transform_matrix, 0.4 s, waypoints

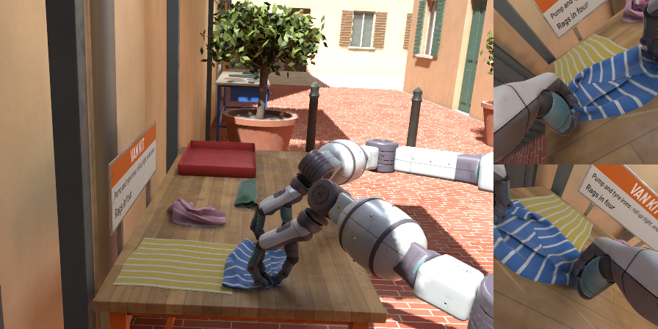R 868 -151 868, 0 0 -100, 100 1 0, 3, tips 23 53 147, 30 73 151, 6 80 152. L 874 90 868, 1 1 -100, -100 4 -1, 7, tips 24 -51 148, 30 -75 151, 6 -83 152. Base. Camera 963 1219 1459, -1 -97 -26, -100 -1 4
right matrix: -0.006 1.000 0.004 0.868 1.000 0.006 -0.004 -0.151 -0.004 0.004 -1.000 0.868; gripper: 0.003; thumb: 0.023 0.053 0.147; index: 0.030 0.073 0.151; middle: 0.006 0.080 0.152
left matrix: -0.037 -0.999 0.006 0.874 -0.999 0.037 0.005 0.090 -0.005 -0.006 -1.000 0.868; gripper: 0.007; thumb: 0.024 -0.051 0.148; index: 0.030 -0.075 0.151; middle: 0.006 -0.083 0.152
base: 0.000 0.000 0.000

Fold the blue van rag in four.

right matrix: 0.002 1.000 0.005 0.872 1.000 -0.002 -0.003 -0.150 -0.003 0.005 -1.000 0.867; gripper: 0.005; thumb: 0.022 0.050 0.150; index: 0.030 0.072 0.152; middle: 0.006 0.077 0.153
left matrix: -0.037 -0.999 0.007 0.878 -0.999 0.038 0.005 0.090 -0.005 -0.007 -1.000 0.868; gripper: 0.010; thumb: 0.022 -0.046 0.150; index: 0.030 -0.074 0.152; middle: 0.006 -0.079 0.153
